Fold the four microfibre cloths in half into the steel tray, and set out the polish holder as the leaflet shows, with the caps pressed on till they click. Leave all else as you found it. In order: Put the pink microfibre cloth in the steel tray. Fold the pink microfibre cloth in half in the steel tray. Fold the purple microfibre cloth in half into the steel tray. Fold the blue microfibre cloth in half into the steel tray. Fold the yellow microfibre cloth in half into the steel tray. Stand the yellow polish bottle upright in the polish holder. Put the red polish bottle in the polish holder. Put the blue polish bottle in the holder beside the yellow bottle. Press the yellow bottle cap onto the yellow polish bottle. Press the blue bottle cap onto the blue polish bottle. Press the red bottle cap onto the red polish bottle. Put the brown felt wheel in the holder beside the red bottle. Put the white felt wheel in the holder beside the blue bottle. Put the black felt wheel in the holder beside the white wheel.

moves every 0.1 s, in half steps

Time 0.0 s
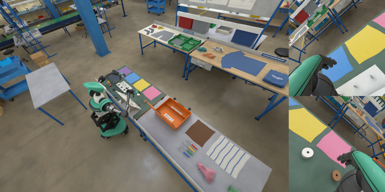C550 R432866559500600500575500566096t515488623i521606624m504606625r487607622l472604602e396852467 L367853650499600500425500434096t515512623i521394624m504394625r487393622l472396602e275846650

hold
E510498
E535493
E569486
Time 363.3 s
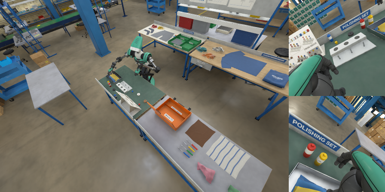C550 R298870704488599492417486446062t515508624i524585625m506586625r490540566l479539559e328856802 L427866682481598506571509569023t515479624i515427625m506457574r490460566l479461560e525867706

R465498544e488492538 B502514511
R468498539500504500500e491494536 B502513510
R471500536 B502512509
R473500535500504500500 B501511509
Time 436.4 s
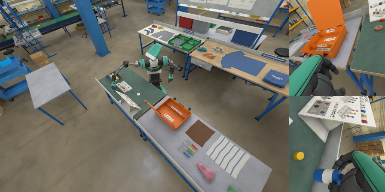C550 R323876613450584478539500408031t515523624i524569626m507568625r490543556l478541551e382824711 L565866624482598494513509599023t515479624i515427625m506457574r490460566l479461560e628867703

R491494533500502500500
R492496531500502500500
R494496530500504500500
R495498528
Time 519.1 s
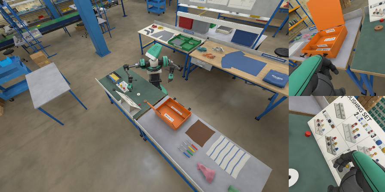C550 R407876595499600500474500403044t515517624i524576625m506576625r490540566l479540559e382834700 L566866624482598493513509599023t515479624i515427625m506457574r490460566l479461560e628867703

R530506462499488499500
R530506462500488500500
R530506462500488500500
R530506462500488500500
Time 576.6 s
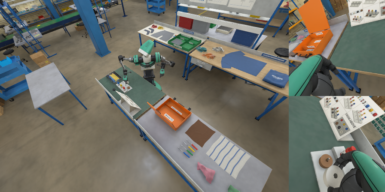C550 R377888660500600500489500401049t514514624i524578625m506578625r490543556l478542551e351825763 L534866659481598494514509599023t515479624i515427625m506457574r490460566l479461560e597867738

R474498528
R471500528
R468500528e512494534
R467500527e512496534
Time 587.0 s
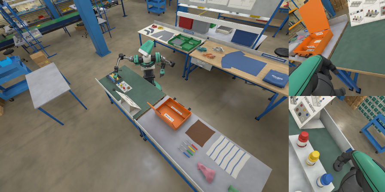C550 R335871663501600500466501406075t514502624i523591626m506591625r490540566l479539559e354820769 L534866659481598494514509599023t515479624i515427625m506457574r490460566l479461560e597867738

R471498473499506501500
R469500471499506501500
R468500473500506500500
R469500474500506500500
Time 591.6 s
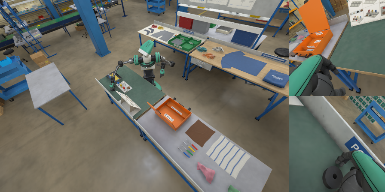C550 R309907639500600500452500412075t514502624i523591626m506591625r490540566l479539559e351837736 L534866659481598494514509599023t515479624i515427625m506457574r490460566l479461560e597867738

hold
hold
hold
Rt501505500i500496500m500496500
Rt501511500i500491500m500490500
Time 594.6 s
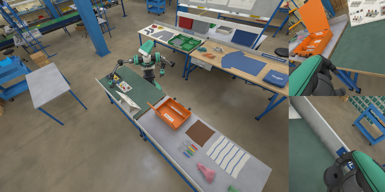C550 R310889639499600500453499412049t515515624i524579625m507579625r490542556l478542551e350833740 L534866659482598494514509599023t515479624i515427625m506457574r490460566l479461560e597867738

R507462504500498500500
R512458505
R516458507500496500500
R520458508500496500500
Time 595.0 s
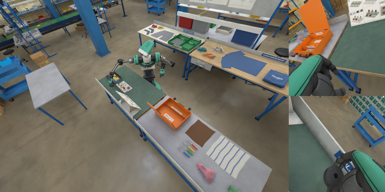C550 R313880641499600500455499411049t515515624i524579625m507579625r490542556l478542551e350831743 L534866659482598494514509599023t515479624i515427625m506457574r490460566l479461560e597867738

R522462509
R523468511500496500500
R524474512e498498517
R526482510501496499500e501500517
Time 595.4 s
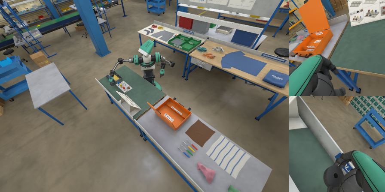C550 R318874643499600499457499410049t515515624i524579625m507579625r490542556l478542551e350829747 L534866659482598494514509599023t515479624i515427625m506457574r490460566l479461560e597867738

R526488510501496499500
R529494510501494499500
R530494509500494500500
R531496510500494500500
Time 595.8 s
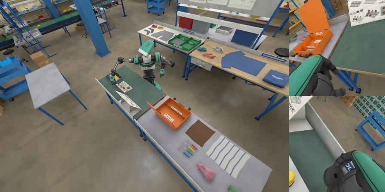C550 R324872645499600500460500408049t515515624i524579625m507579625r490542556l478542551e350828750 L534866659482598494514509599023t515479624i515427625m506457574r490460566l479461560e597867738

R534498513500492500500
R534496513500492500500
R539496511500494500500
R540496513500494497500
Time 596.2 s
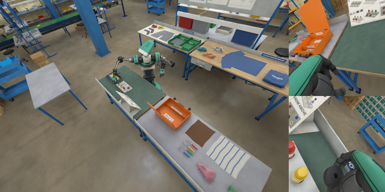C550 R332872648499600500465499406049t515515624i524579625m507579625r490542556l478542551e350826754 L534866659482598494514509599023t515479624i515427625m506457574r490460566l479461560e597867738

R540498513500494497500
R540498513500494500500
R540498513500492500500
R540498513500492500500
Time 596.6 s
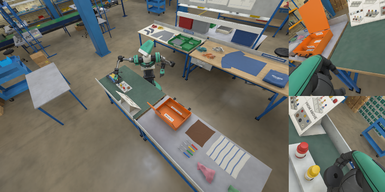C550 R340871650499600499470499405049t515515624i524579625m507579625r490542556l478542551e351824758 L534866659482598494514509599023t515479624i515427625m506457574r490460566l479461560e597867738

R542498514500494500500
R540498513501494499500
R539498511501492499500
R537498513500494500500
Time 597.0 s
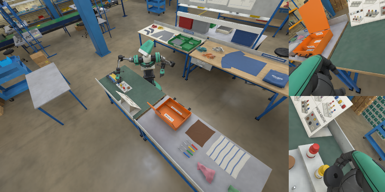C550 R349871653499600500475500403049t515515624i524579625m507579625r490542556l478542551e351823761 L534866659482598494514509599023t515479624i515427625m506457574r490460566l479461560e597867738

R536500514500494500500
R534502513500492500500
R534506513500492500500
R539512514501494499500e502502513
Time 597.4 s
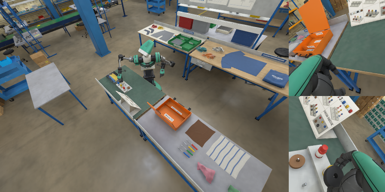C550 R357872656499600500480499402049t515515624i524579625m507579625r490542556l478542551e352821764 L534866659482598494514509599023t515479624i515427625m506457574r490460566l479461560e597867738

R539518514501494499500e502504513
R534522513500492500500
R532524513500492500500
R526526510500492500500t502514499i498494500m500493499r500501500
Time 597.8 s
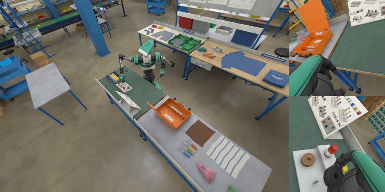C550 R364877659499600500485500401049t515515624i524579625m507579625r490542556l478542551e353821766 L534866659481598494514509599023t515479624i515427625m506457574r490460566l479461560e597867737

R517528508500494500500
R510528504
R506530503499498499500
R504534501
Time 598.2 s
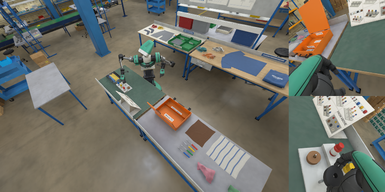C550 R366884660500600499488499401049t517515625i523580626m507579626r490543556l478542551e353821767 L534866659482598494514509599023t515479624i515427625m506457574r490460566l479461560e597867737

R501538501500498500500
R501538501t500513498i500493499
R501534501
R500526500
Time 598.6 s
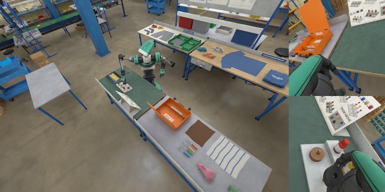C550 R366892660500600499489499401049t516515625i524579626m507579626r490543556l478542551e353821765 L534866659482598494514509599023t515479624i515427625m506457574r490460566l479461560e597867738

R500516500
hold
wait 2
R500500500
R500502500t499514498
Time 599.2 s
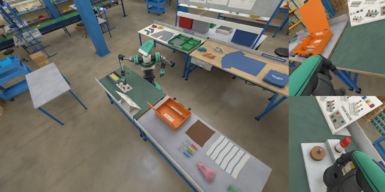C550 R366893660500600499488499401049t516515625i524579626m507579626r490543556l478542551e352821764 L534866659482598494514509599023t515479624i515427625m506457574r490460566l479461560e597867738

R500504500
R500506500
R500506500
R500506500
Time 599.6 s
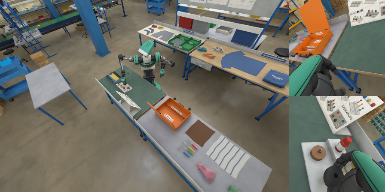C550 R366894660500600499488499401049t515515625i524579626m507579626r490543556l478542551e352822764 L534866659481598494514509599023t515479624i515427625m506457574r490460566l479461560e597867737

R500506500
R500506500
R500508500
R500508500
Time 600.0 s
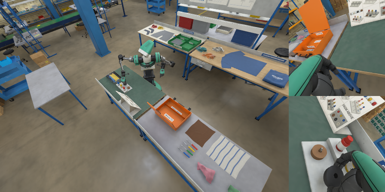C550 R366896660500600499488499401049t515515625i524579626m507579626r490543556l478542551e352822763 L534866659481598494514509599023t515479624i515427625m506457574r490460566l479461560e597867737

R500508500
R501508501
R501508501
R500508500
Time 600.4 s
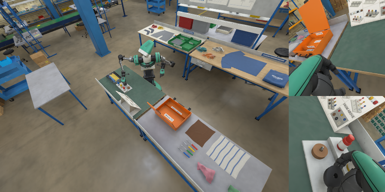C550 R366898660500600499489499401049t515515625i524579626m507579626r490543556l478542551e352822763 L534866659481598494514509599023t515479624i515427625m506457574r490460566l479461560e597867737

R500508500
R500508500
R500506500
R500506500
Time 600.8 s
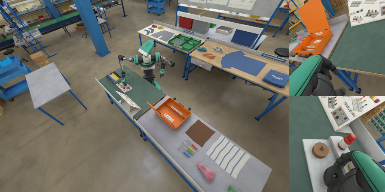C550 R366900660500600499489499401049t515515625i524579626m507579626r490543556l478542551e352822762 L534866659481598494514509599023t515479624i515427625m506457574r490460566l479461560e597867737

R500508500
R500508500
R500508500
R500508500
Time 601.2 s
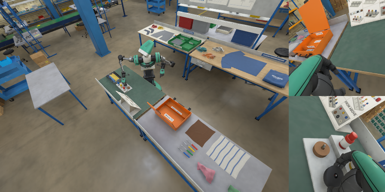C550 R366902660500600499489499401049t515515625i524579626m507579626r490543556l478542551e352823762 L534866659482598494514509599023t515479624i515427625m506457574r490460566l479461560e597867737

R500508500
R500508500
R500508500
R500508500
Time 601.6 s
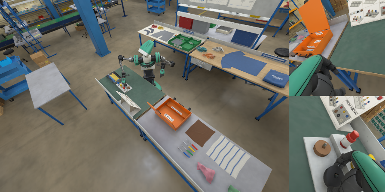C550 R366904660500600499488499401049t515515625i524579626m507579626r490543556l478542551e351823761 L534866659481598494514509599023t515479624i515427625m506457574r490460566l479461560e597867737

R499508501
R500506503
R501506501
R500508500t502514498
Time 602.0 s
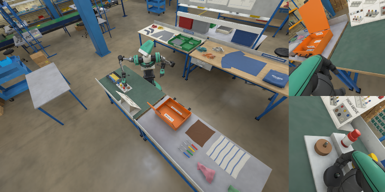C550 R367905660500600499489499401049t515515625i524579626m507579626r490543556l478542551e351823760 L534866659481598494514509599023t515479624i515427625m506457574r490460566l479461560e597867737

R500508500
hold
R500500500
hold
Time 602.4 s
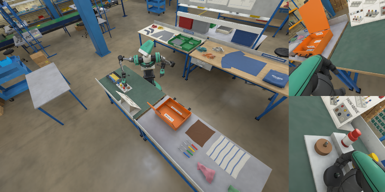C550 R366906660500600499489499401049t516515625i524579626m507579626r490543556l478542551e351823760 L534866659481598494514509599023t515479624i515427625m506457574r490460566l479461560e597867738

R500500500
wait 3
Rt500509499i499495500m500495499
Rt500503500i500499500m500499500
Rt500499500i500501500m500501500
Rt500499500i500501500m500501500
Rt500498500i500502500m500502500
Rt500498500i500503500m500502500
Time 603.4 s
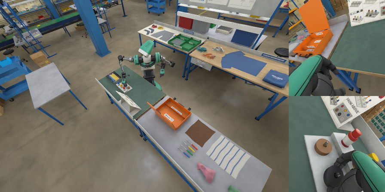C550 R366906660500600499489499401054t515513625i524581626m507581626r490543556l478542551e351823760 L534866659481598494514509599023t515479624i515427625m506457574r490460566l479461560e597867738

Rt500494500i500506500m500506500r500499502l500499501
Rt500491500i500508500m500508500l500499504
Rr500498506l500499503
Rr500499504l501499505
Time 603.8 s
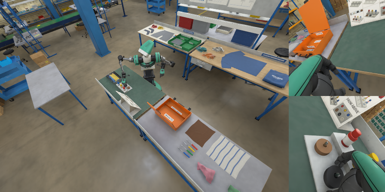C550 R366906660500600499489499401070t515504625i524589626m507589626r490541560l478540554e351823760 L534866659481598494514509599023t515479624i515427625m506457574r490460566l479461560e597867737

R500498500l500500503
R500492500r500500502l500500503
R499486501r500500502
R499478501r500500502l500500502
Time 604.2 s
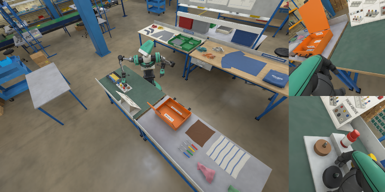C550 R366904660499600499488499401071t515503625i524590626m507589626r490541563l478540558e351823761 L534866659482598494514509599023t515479624i515427625m506457574r490460566l479461560e597867737

R500470500r500500502
R503466500500498500500r500500502
R503466503r500500502l501499501
R503466503
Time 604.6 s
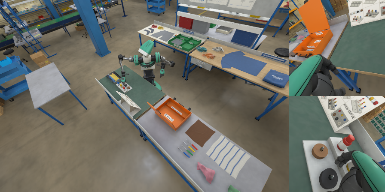C550 R367897660499600499489499401071t515503625i524590626m507589626r490540566l478540559e352821763 L534866659482598494514509599023t515479624i515427625m506457574r490460566l479461560e597867737

R501470501
R500482500
hold
R500500500
hold
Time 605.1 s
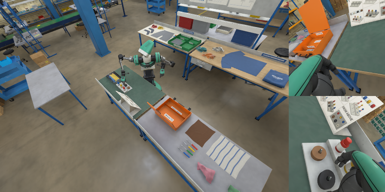C550 R367894660500600499489499401071t515503625i524590626m507589626r490540566l479539560e352820764 L534866659481598494514509599023t515479624i515427625m506457574r490460566l479461560e597867737

hold
Rt500499500i500501500m500502500
R500494500500502500500t500493500i500507500m500508500
R501486501t500488500i500512500m500513500
R502474504500504500500t500486498m500514499
R502466507500506500500i500508498
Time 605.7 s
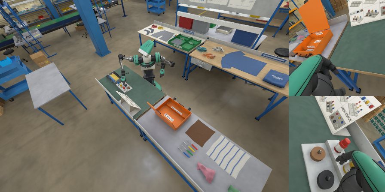C550 R367891661500600499487499401095t515492624i524602626m507602626r490540566l479539560e353820765 L534866659482598494514509599023t515479624i515427625m506457574r490460566l479461560e597867737

R500462508501508499500
R499462510501508499500
R499462510500508500500
R499462513500508500500
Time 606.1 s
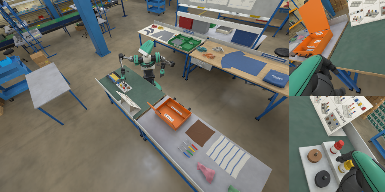C550 R367883662500600500481500402096t515488623i524601626m507606625r490540566l479539560e354818769 L534866659482598494514509599023t515479624i515427625m506457574r490460566l479461560e597867737

R498464514501508501500e506500517
R498466514503508500500
R496468516501510499500
R496468516500512500500
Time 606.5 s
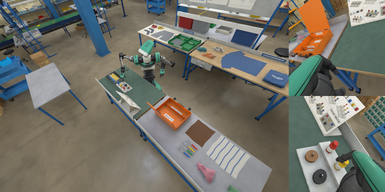C550 R366875666500600500475500403096t515487623i524601626m507606625r490540566l479539560e356818772 L534866659481598494514509599023t515479624i515427625m506457574r490460566l479461560e597867737

R494470519500512500500
R492470520500512500500
R492472523500512500500
R491472524500512500500
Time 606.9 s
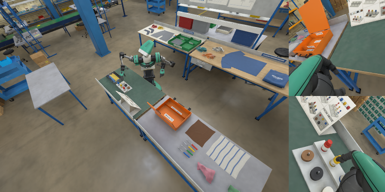C550 R365869670500600500466500406096t515487623i524601626m507606625r490540566l479539560e358816777 L534866659482598494514509599023t515479624i515427625m506457574r490460566l479461560e597867737

R488472527500512500500
R488474530501512499500
R487476532501512499500
R487476532500514500500
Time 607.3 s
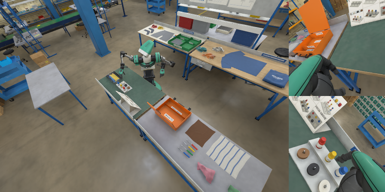C550 R362863676500600500458500409096t515487623i524601626m507606625r490540566l479539560e361814783 L534866659481598494514509599023t515479624i515427625m506457574r490460566l479461560e597867737

R486478533500512500500
R487480532500510500500
R491486524501508501500
R493492516501506501500e506504511
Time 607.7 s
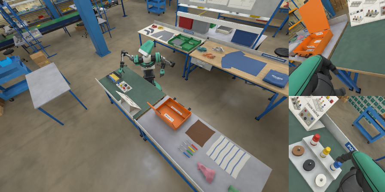C550 R360859683500600500450500413096t515487623i524601626m507606625r490540566l479539560e365813789 L534866659481598494514509599023t515479624i515427625m506457574r490460566l479461560e597867737

R496496507
hold
hold
hold
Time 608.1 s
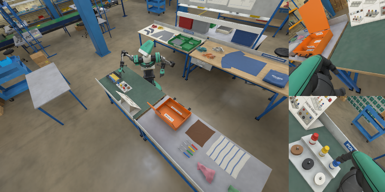C550 R359859683500600500449500414096t515487623i524601626m507606625r490540566l479539560e366814790 L534866659482598494514509599023t515479624i515427625m506457574r490460566l479461560e597867737

hold
hold
hold
hold
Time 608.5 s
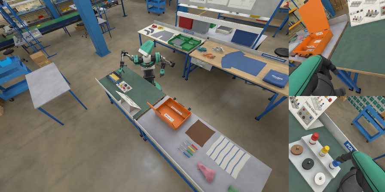C550 R359859683500600500449500414096t515487623i524601626m507606625r490540566l479539560e366814790 L534866659481598494514509599023t515479624i515427625m506457574r490460566l479461560e597867737

hold
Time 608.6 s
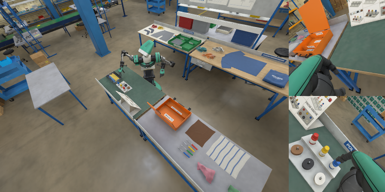C550 R359859683500600500449500414096t515487623i524601626m507606625r490540566l479539560e366814790 L534866659481598494514509599023t515479624i515427625m506457574r490460566l479461560e597867737

hold
hold
hold
hold
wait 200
done
